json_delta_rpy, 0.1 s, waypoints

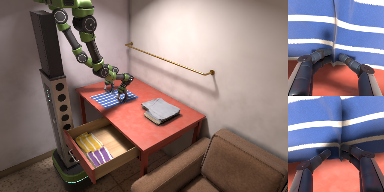R 423 -154 796, 1 0 -100, 100 -6 1, 25, tips 0 -21 144, 12 21 146, -12 21 145. L 428 86 795, 1 0 -100, -100 0 -1, 17, tips 0 16 142, 12 -18 145, -12 -18 144. Base. Camera -534 -1519 1747, 59 65 -47, 76 -65 4

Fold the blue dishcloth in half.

{"right": {"position": {"x": -1.5, "y": -0.2, "z": -3.2}, "rotation": {"roll": -0.5, "pitch": 0.5, "yaw": 0.0}, "grip": 0.09, "thumb": {"thumb_x": 0.0, "thumb_y": 10.0, "thumb_z": -3.0}, "index": {"index_x": 0.0, "index_y": -8.0, "index_z": -2.0}, "middle": {"middle_x": 0.0, "middle_y": -7.0, "middle_z": -1.0}}, "left": {"position": {"x": -0.3, "y": -0.5, "z": -1.2}, "rotation": {"roll": 0.0, "pitch": 0.1, "yaw": -0.1}, "grip": 0.00, "thumb": {"thumb_x": 0.0, "thumb_y": -8.3, "thumb_z": -2.9}, "index": {"index_x": 0.0, "index_y": 9.0, "index_z": -2.0}, "middle": {"middle_x": 0.0, "middle_y": 7.5, "middle_z": -1.5}}}
